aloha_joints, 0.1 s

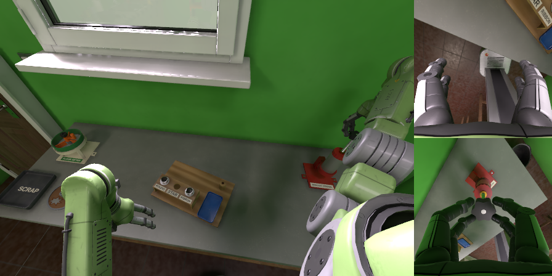R joints 52 51 46 14 122 145 -132, 443 -667 314, 0 0 -100, -92 -38 0, 31, tips 18 -23 147, 18 25 147, -18 24 146, -18 -22 146. L joints -3 -62 96 84 105 165 -162, 343 181 202, 0 0 -100, 0 -100 0, 126, tips 18 74 147, 18 -74 147, -18 -74 147, -18 74 147. Torso joints 793. Base. Camera 110 -20 799, 67 -15 -73, -22 -98 0
[-0.056, -1.080, 1.679, 1.466, 1.829, 2.879, -2.827, 1.00, 0.018, 0.074, 0.147, 0.018, -0.074, 0.147, -0.018, -0.074, 0.147, -0.018, 0.074, 0.147, 0.911, 0.892, 0.809, 0.242, 2.135, 2.522, -2.306, 0.25, 0.018, -0.023, 0.147, 0.018, 0.025, 0.147, -0.018, 0.024, 0.146, -0.018, -0.022, 0.146, 0.793, 0.000, 0.000, 0.000]

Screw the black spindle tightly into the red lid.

[-0.055, -1.079, 1.679, 1.465, 1.830, 2.879, -2.828, 1.00, 0.018, 0.074, 0.147, 0.018, -0.074, 0.147, -0.018, -0.074, 0.147, -0.018, 0.074, 0.147, 0.911, 0.893, 0.810, 0.239, 2.135, 2.523, -2.308, 0.27, 0.018, -0.024, 0.146, 0.018, 0.026, 0.147, -0.018, 0.025, 0.146, -0.018, -0.017, 0.146, 0.793, 0.000, 0.000, 0.000]
